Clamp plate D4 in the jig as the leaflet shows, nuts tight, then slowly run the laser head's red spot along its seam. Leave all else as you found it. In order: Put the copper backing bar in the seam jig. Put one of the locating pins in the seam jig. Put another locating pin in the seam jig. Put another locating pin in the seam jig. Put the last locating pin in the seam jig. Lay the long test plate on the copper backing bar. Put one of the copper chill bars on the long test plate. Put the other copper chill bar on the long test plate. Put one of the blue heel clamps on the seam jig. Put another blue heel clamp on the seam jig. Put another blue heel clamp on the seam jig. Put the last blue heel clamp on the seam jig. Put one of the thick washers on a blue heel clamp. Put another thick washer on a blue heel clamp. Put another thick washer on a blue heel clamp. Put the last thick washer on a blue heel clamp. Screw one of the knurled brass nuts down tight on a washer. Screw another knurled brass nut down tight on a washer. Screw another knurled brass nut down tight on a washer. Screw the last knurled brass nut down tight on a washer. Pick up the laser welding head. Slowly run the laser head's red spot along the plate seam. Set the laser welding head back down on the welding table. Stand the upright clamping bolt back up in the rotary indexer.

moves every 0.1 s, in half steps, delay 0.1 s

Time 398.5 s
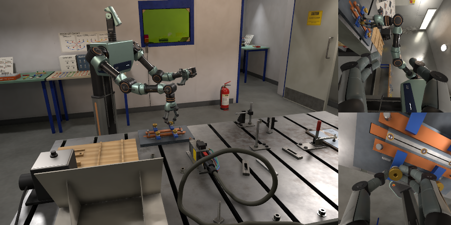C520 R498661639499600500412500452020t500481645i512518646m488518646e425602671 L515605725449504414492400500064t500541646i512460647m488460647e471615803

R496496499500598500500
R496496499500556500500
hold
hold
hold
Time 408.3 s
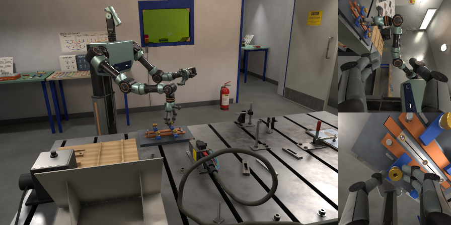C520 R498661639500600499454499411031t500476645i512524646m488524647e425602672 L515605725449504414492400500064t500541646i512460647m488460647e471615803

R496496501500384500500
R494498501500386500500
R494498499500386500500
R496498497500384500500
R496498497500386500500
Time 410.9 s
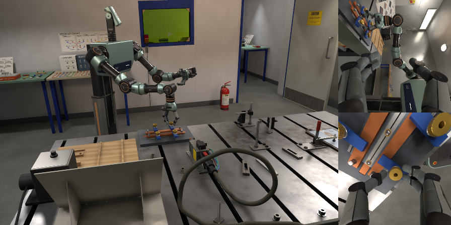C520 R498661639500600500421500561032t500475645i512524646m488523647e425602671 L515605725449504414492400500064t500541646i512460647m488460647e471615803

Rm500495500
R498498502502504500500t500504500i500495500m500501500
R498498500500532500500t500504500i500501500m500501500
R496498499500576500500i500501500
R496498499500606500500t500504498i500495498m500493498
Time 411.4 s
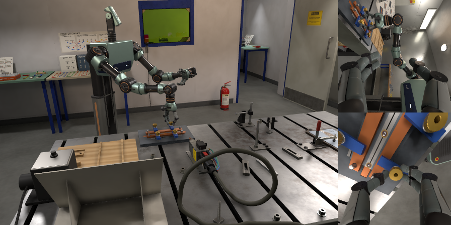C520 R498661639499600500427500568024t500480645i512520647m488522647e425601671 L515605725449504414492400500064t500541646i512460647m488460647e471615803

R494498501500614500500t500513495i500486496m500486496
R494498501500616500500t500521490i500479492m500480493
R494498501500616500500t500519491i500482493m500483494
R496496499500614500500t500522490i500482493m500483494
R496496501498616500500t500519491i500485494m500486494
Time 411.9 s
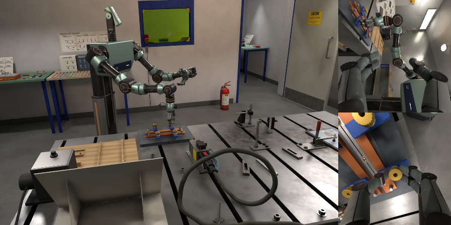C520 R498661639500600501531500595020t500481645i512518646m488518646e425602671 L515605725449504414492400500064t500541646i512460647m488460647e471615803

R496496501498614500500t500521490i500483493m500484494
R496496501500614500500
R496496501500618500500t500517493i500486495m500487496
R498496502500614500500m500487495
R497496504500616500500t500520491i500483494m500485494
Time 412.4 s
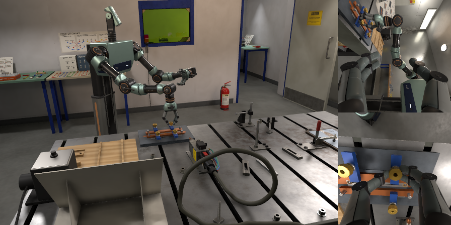C520 R497661639500600500598500520020t500481645i512518646m488518646e424603671 L515605725449504414492400500064t500541646i512460647m488460647e471615803

R497496504500618500500t500519492i500485495m500486495
R497498504500618500500t500522490i500483493m500484494
R498496502500616500500
R500496502500614500500
R500496502500616500500t500519491i500484494m500485494
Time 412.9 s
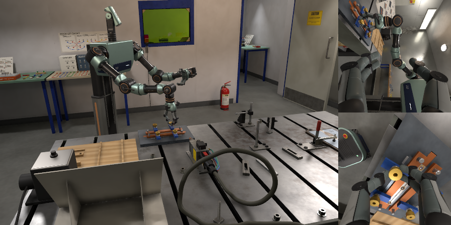C520 R497661639500600500565500424020t500481645i512518646m488518646e424603671 L515605725449504414492400500064t500541646i512460647m488460647e471615803

R500496502498616500500t500522490i500483494m500484494
R500498502500616500500
R500496500500614500500
R500496500500614500500
R500498500500616500500
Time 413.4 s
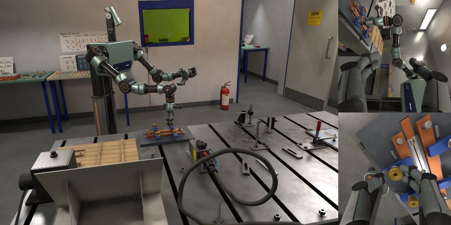C520 R498661639500600500466500406020t500481645i512518646m488518646e425602671 L515605725449504414492400500064t500541646i512460647m488460647e471615803

R500496500500616500500
R498496498500616500500
R498498498500616500500
R498498498498618500500
R498496498498594500500
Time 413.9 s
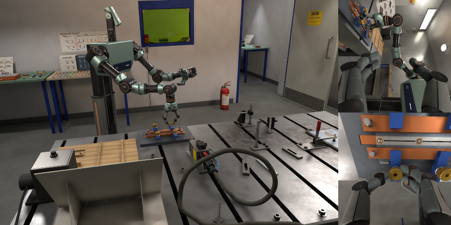C520 R498662639500600500401500484019t500482645i512518646m488518646e425602671 L515605725449504414492400500064t500541646i512460647m488460647e471615803

R498496500500552500500
hold
hold
hold
Rt500512496i500490497m500490497
R498498500500498500500t500501500i500499500m500499500
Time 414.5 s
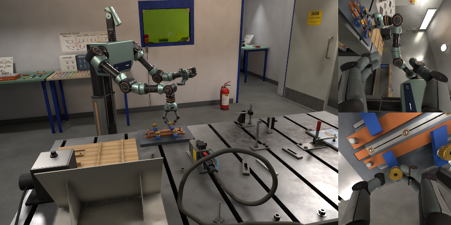C520 R498662639500600500402499518020t500482644i512519646m488518646e425602671 L515605725449504414492400500064t500541646i512460647m488460647e471615803

Rt500499500i500501500m500501500
R496498499500490498500t500497500i500502500m500502500
R496498501500452498500t500497500i500503500m500503500
R496498501500412500500t500497500
R496498503500392500500m500503499
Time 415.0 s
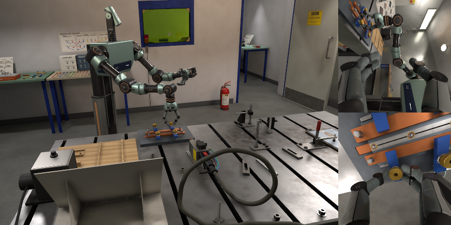C520 R498661639500600500400500493027t500478645i512522647m488522647e425602671 L515605725449504414492400500064t500541646i512460647m488460647e471615803

R496498503500388500500i500501499
R496500503500384500500t500498500i500501500m500501500
R496498501500384500500
R496498501500382500500t500498500i500501500
R496498501500386500500
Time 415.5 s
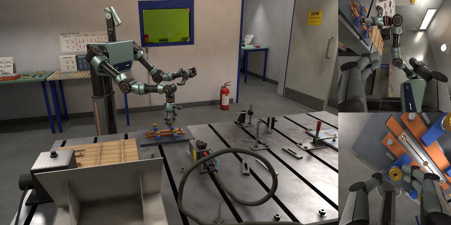C520 R498661639500600500447500415031t500476645i512524647m488524646e425602671 L515605725449504414492400500064t500541646i512460647m488460647e471615803

R494498501500384498500m500501500
R494498501502384498500
R494498499500384500500
R496496497500384500500
R496498499500384500500
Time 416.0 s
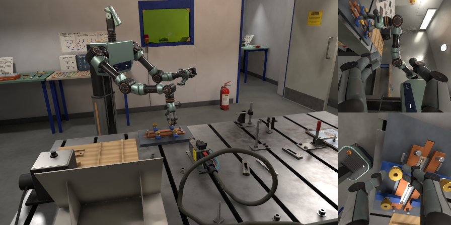C520 R497661639500600500557500418033t500475645i512524646m488525647e424603672 L515605725449504414492400500064t500541646i512460647m488460647e471615803

R496498497500386500500
R496498497500384500500
R496496497500384500500
R496498499500384500500
R498498500500382500500
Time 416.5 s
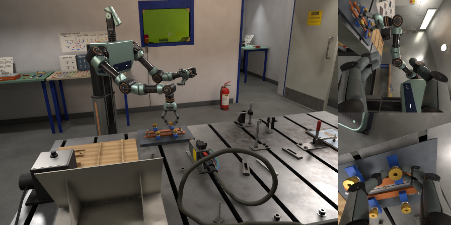C520 R497661639500600500600500510033t500475645i512524646m488525647e424603671 L515605725449504414492400500064t500541646i512460647m488460647e471615803

R498498498500384500500
R498496498500386500500
R498498498500386500500
R500498500500384500500
R500498500500384500500
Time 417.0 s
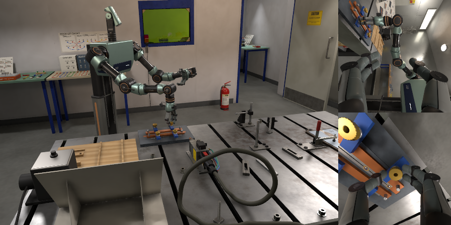C520 R498662638500600500540500592033t500475645i512524646m488525647e424602671 L515605725449504414492400500064t500541646i512460647m488460647e471615803

R500496502502390500500
R498498502502432500500
R496498499500474500500
hold
hold
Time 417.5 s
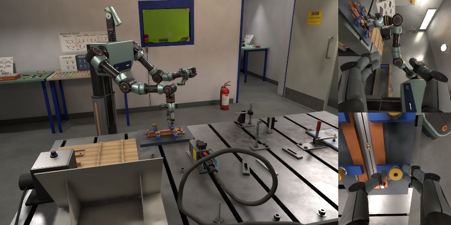C520 R498661638499600500478500598033t500475645i512524646m488525647e425602671 L515605725449504414492400500064t500541646i512460647m488460647e471615803

R496498501500502498500t500503500i500496500m500496500
Rt500504500i500495500m500495500
R496498501500502500500
R496496499500510500500t500504500i500495500m500495500
R496498499500550500500t500504500i500495500m500495500
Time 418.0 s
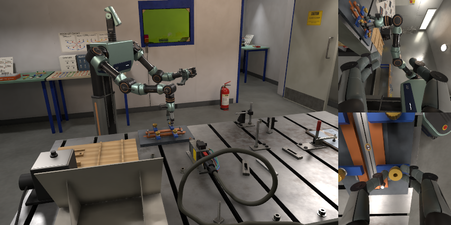C520 R498661639500600500480500598025t500478645i512520647m488521647e425602671 L515605725449504414492400500064t500541646i512460647m488460647e471615803

R496498499500590500500t500501500i500499500m500499500
R496498501500610500500t500508497i500493497m500492497
R496498501500616500500t500517492i500487494m500485494
R496498499500614500500t500523489i500482492m500480492
R496498499500612500500i500484494
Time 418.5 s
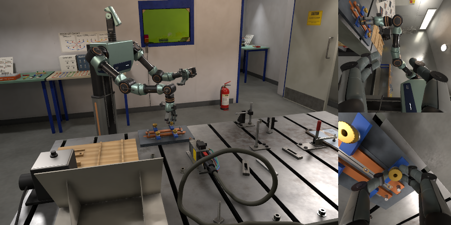C520 R497662639500600500561500579021t500481644i512517646m488519646e424603671 L515605725449504414492400500064t500541646i512460647m488460647e471615803

R496496499498612500500i500483494
R496496499498616500500
R496496499500614500500
R496496499500616500500
R496496499500614500500
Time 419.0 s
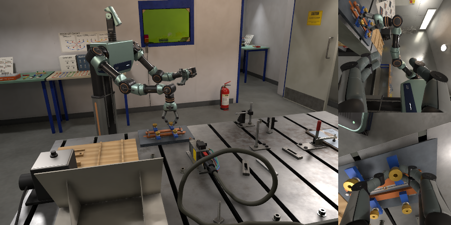C520 R497662639500600500599500487020t500481644i512517646m488519646e424604672 L515605725449504414492400500064t500541646i512460647m488460647e471615803

R496496499500616500500
R496496499500614500500
R496496499500614500500
R496496499500616500500
R496496501500612500500
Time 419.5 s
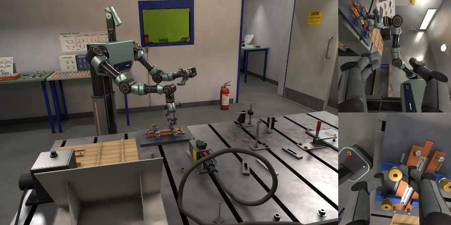C520 R498662640500600500547500412020t500481644i512517646m488519646e424603672 L515605725449504414492400500064t500541646i512460647m488460647e471615803

R496496501500614500500
R496496499500614500500
R496496501502614500500
R496496501502614500500
R496496501502604500500
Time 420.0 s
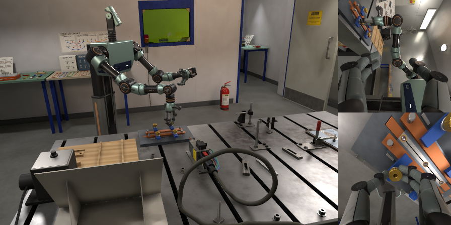C520 R498662639500600500447500415019t500481644i512517646m488519646e424603672 L515605725449504414492400500064t500541646i512460647m488460647e471615803

R496496503500562500500
R496496503500524500500
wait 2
Rt500516494i500490496m500486495
Rt500505499i500497499m500496499
R495496505500498500500t500499500i500501500m500501500
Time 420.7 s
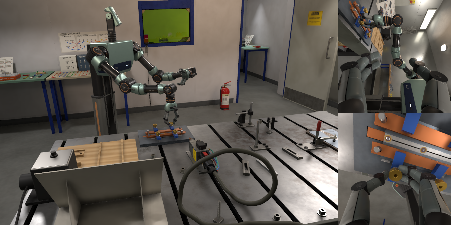C520 R498662639500600500414500450020t500481644i512516646m488519646e425602671 L515605725449504414492400500064t500541646i512460647m488460647e471615803

R495496505500490500500t500498500i500502500m500502500
R496498503500452500500t500497500i500503500m500503500
R496498503502412500500m500503500
R496498503500390500500
R496498501500390500500
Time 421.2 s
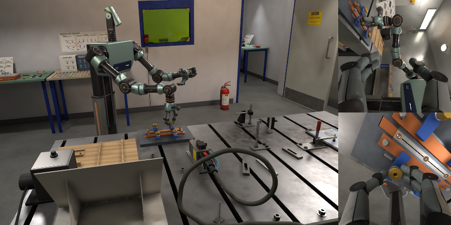C520 R498662639500600500444500417028t500477645i512521646m488523647e424603672 L515605725449504414492400500064t500541646i512460647m488460647e471615803

R496498501500430500500t500500499
R498498500500474500500
Ri500499499
hold
R496496501t500501501i500497500m500496500
Ri500501501m500495500
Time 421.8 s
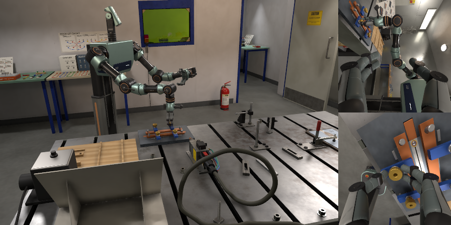C520 R498662639500600500483500402028t500477644i512521646m488523647e424603672 L515605725449504414492400500064t500541646i512460647m488460647e471615803

R496496501500502500500t500502502i500502501m500495500
Rt500503501m500495500
R498496502500502500500t500504501m500500499
R498498502500504498500t500501500i500499500m500499500
R498498500500508498500t500507497i500493498m500493498
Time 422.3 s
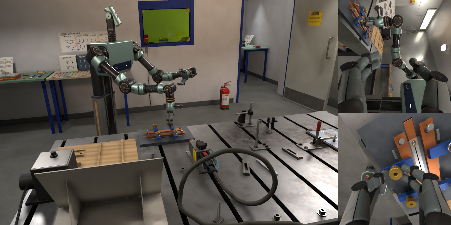C520 R498661640500600500481500402025t500479646i512523647m488520647e424603672 L515605725449504414492400500064t500541646i512460647m488460647e471615803

R498498500500524500500t500512495i500488497m500487496
R498498500500542500500t500511496i500491498m500489497
R498496500500554500500t500512495i500491497m500489496
R498496502500560500500t500515494i500490497m500487495
R498496502500562500500t500517493i500489496m500485495
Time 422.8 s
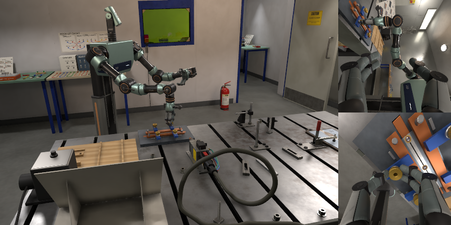C520 R498661640500600500455500411021t500481645i512519646m488519647e424603672 L515605725449504414492400500064t500541646i512460647m488460647e471615803

R498496502500556500500t500519491i500488495m500483493
R498498500500536500500t500521490i500485494m500481492
R498498502500516500500t500522489m500480492
R496496501
Rt500522490
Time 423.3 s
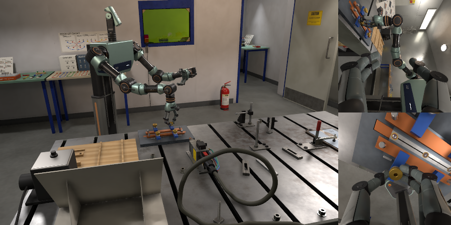C520 R498662639500600500425500434020t500482645i512518646m488519646e425602672 L515605725449504414492400500064t500541646i512460647m488460647e471615803

hold
Rt500517493i500489496m500485494 L496498497t500496500i500504500m500504500
Rt500506498i500496499m500495499 L502506482504502497500t500495500i500505500m500505500
Rt500499500i500501500m500501500 L507514465511502495500t500495500i500505500m500505500
R496496501t500498500i500502500m500502500 L507518448515504492500t500499500i500501500m500501500
R496492501502502498500t500497500i500503500m500503500 L506522440517506492500t500493499i500505499m500505499
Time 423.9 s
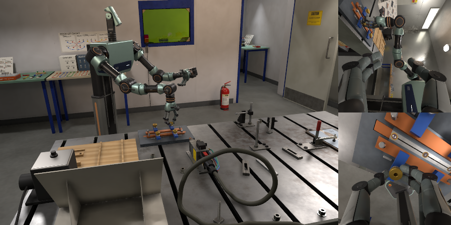C520 R498661639500600500425500434022t500481645i512520646m488520647e425603672 L516607721448508415491401497056t500537646i512464647m488464647e472614799

R496468501501502494500t500497500i500503500m500504500 L503522434519508490500t500497500i500503500m500503500
R501442496502502488500t500488500i500512500m500512500 L497520431524510489500t500494499i500505500m500505500
R524420485502504470500t500480500i500520500m500519500 L489516430526512487500t500501500i500500501m500500501
R546412470504508452500t500482500m500517500 L483514431526514487500
R559404463506510440500t500488500i500511500 L475510432526518487500i500499500m500499500
